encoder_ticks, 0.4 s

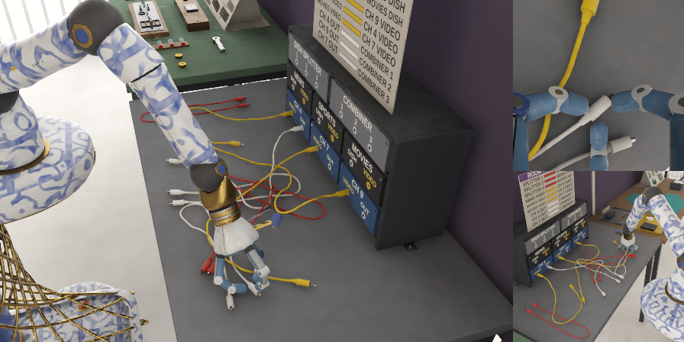R joints 35 55 -3 94 99 -15 -12, 504 -427 829, 20 -51 -84, -63 -72 29, 26, tips 0 -19 131, 19 11 133, -19 11 132. Torso joints 573. Base. Camera 318 -1066 1628, 23 76 -60, 96 -29 -1
2445,2672,2011,3119,3175,1882,1911,26,0,-19,131,19,11,133,-19,11,132,573,0,0,2048

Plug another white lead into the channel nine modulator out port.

2445,2648,2020,3138,3185,1871,1898,34,0,-27,134,20,12,133,-22,13,133,572,0,0,2048
